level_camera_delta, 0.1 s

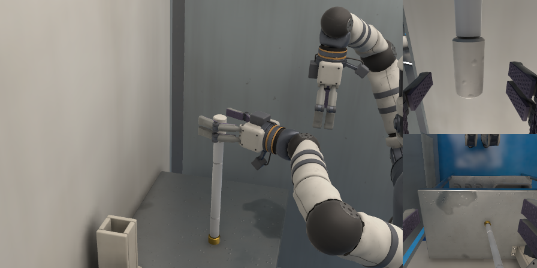R 308 495 1150, 0 100 0, -23 0 -97, 120. L 51 494 1122, -78 0 63, -63 0 -78, 96. Camera 846, 1 43 90, 100 -3 0

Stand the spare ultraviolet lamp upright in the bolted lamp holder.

R500500500 L500524500500500500480
